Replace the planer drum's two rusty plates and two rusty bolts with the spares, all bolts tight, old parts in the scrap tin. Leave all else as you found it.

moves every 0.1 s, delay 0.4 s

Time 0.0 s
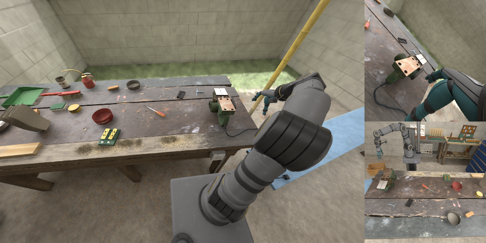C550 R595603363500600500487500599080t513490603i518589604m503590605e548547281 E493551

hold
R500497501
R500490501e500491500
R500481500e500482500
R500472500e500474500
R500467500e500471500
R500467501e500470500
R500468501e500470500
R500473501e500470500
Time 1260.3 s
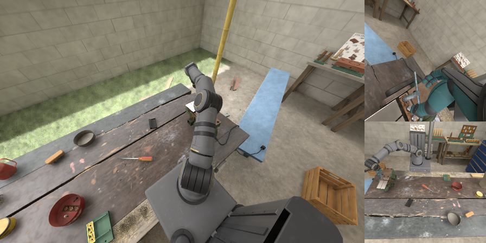C551 R534635400500600500580499439053t513507605i520572605m505572605e524579337 E462552

R501499499500415499500
R500500499499414500500e519466443
R500500500499414500500
R500501500499415500500e538493457
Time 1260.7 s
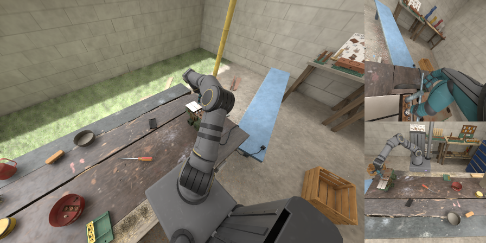C551 R536636401500600500600501497053t513507605i520572605m505572605e529568329 E462552

R500500501501418500500
R500499503502420501500e579543474
R501496505503420501500
R503494506503419502500
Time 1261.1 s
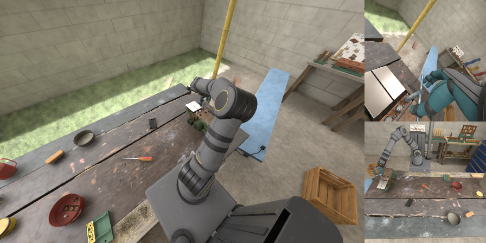C551 R536637401499600498565502576053t513507605i520572605m505572605e535557312 E462552

R504494505502418503500
R502497503501416503500
R500500502500414503500e500573554
R497502500500424504500
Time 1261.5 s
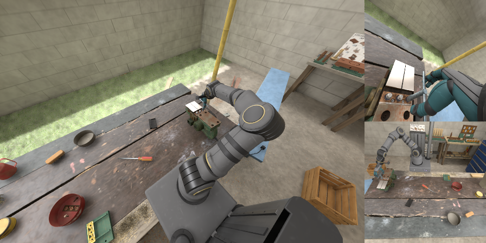C551 R535638401502600497486503599053t513507605i520572605m505572605e554564304 E462552

R497503499499447504500
hold
hold
hold
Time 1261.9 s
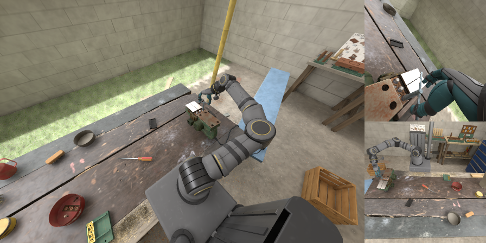C551 R536636403503600500416503554053t513507605i520572605m505572605e567590311 E462552

hold
hold
hold
R500498501500525499500
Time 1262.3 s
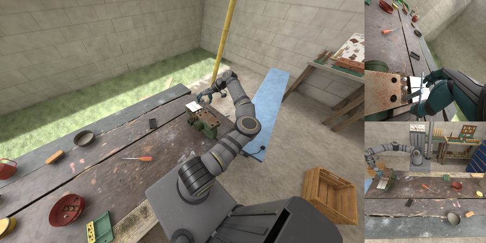C551 R535636402500600500402500522053t513507605i520572605m505572605e562598322 E462552

R501497500500550499500e522477458
R502493499500571499500
R501491497501581500500e505437443
R499490497502584501500
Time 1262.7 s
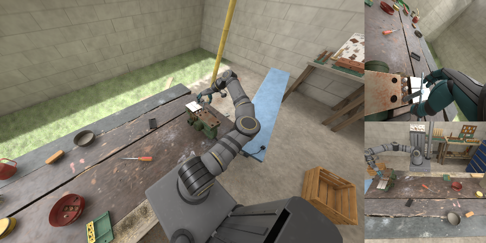C551 R535636402500600500402500522053t513507605i520572605m505572605e562598322 E462552

R498491496502585501500
R497492496502585501500
R498491496502585501500e408424504
R500490497503586500500e418453517
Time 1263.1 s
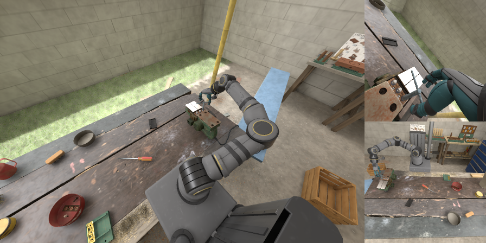C551 R536634402502600498439503579053t513507605i520572605m505572605e567588309 E462552

R501490499504587499500e440481528
R501491500504587497500e459502541
R499494501503587497500e472519552
R498496500501587497500e477532559
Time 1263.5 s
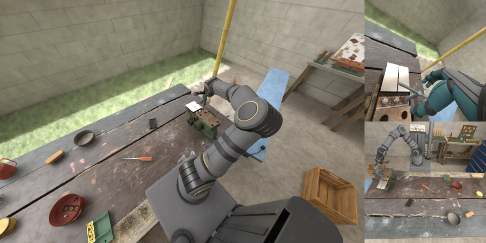C551 R535633401500600496522504597053t513507605i520572605m505572605e549560304 E462552

R496499499500587497500e478544563
R495500499499587498500e477554563
R494502499498582498500e476561558
R495505498498561498500
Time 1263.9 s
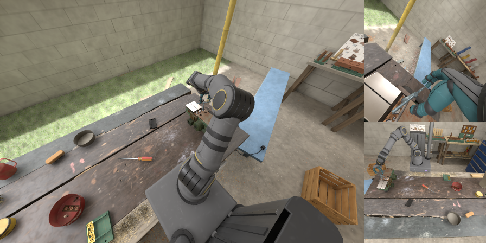C551 R536631401498600500590502543053t513507605i520572605m505572605e534557313 E462552

R496510498
R497515498498516499500
R499517498499502500500
R500514499499478500500
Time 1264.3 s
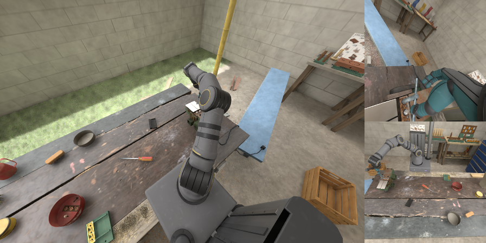C551 R535630401499600502591502458053t513507605i520572605m505572605e528570331 E462552

R501508500500452500500e515464472
R502503499500431500500e519450456
R502500499500420500500
R501500499500415500500e520451441
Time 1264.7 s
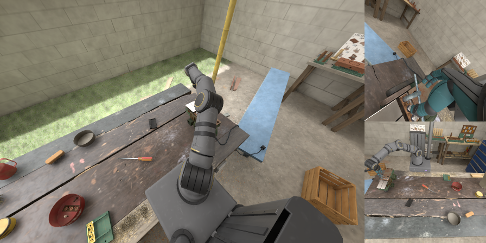C551 R535635400500600500580500441053t513507605i520572605m505572605e525579337 E462552

R500500499499414500500
R500500499499414500500e521469444
R500500499500414500500
R500501500500416500500e542499459
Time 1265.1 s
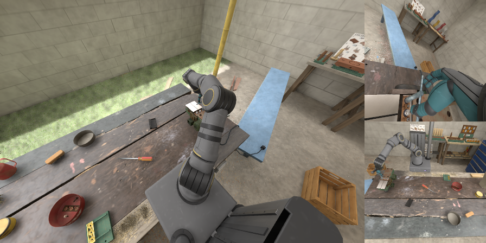C551 R536636401500600501600500503053t513507605i520572605m505572605e529567328 E462552

R500500501501418500500
R501498503502420501500
R502495505503420501500e588579487
R503493506503419502500e576597503
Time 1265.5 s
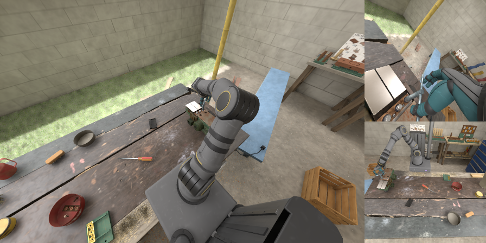C551 R536637401499600498560502580053t513507605i520572605m505572605e536556311 E462552

R503494505502417503500e551599521
R502497503501416503500e520584543
R500501502500415503500
R498503500500431504500
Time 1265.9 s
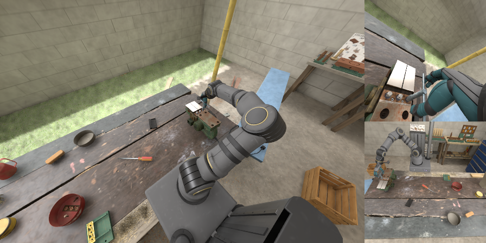C551 R535637401502600497480503598053t513507605i520572605m505572605e556566304 E462552

hold
R498501498499495502500
R500499498499533500500e515488472
R501495498499561500500
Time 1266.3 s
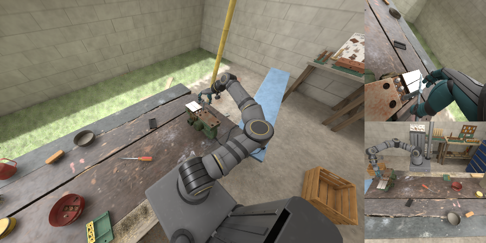C551 R536635403503600500413502549053t513507605i520572605m505572605e567592313 E462552

R501492498500577500500
R499490497501583501500e486422452
R498491497502585501500e455405467
R498492496502585501500e426403484
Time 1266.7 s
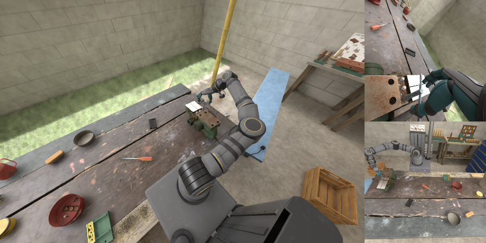C551 R536636402501600500410501543053t513507605i520572605m505572605e565596318 E462552

R499492496502585501500e409417501
R500491497502586500500e413443514
R501490499503587499500e431472526
R500490500504587498500e453496537
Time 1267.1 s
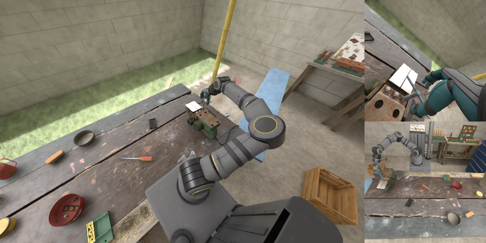C551 R536633402502600498472503596053t513507605i520572605m505572605e564576304 E462552

R499492501503587497500e468514548
R498495501502587497500e476528557
R497497500501587497500e478540562
R496499499499587497500
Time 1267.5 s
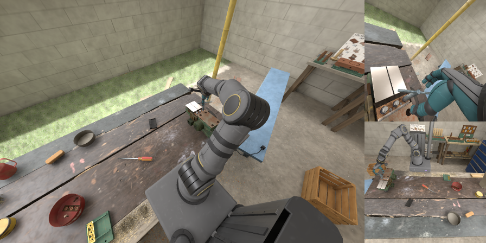C551 R536632400498600496557504582053t513507605i520572605m505572605e540556306 E462552

R495500499498586498500
R494504498498569498500
R495509498498544498500
R496514498
